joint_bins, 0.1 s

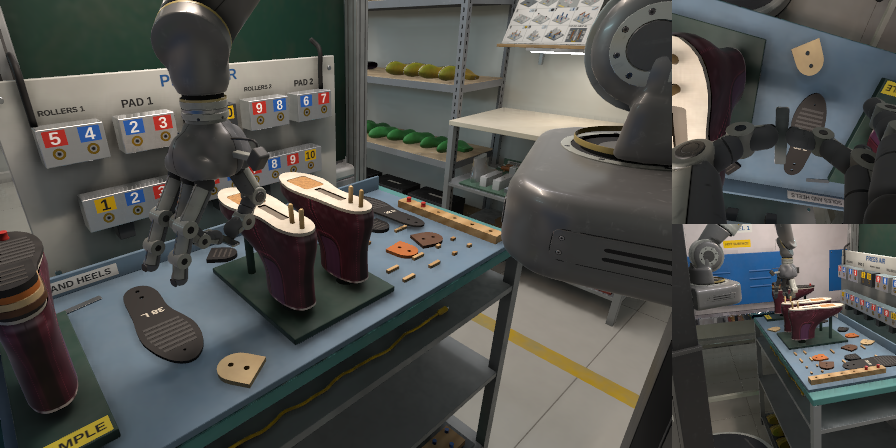R joints 13 38 37 112 -47 48 -50, 544 145 192, 1 0 -100, 15 99 0, 7, tips 0 -18 158, 30 94 176, 0 12 159, -30 99 175. Torso joints 849. Base. Camera 108 547 479, 47 -78 -42, -86 -51 -2

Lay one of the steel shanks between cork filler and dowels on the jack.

138 123 129 130 132 130 125 0 128 128 128 128 128 128 128 128 128 128 128 128 129 128 128 128
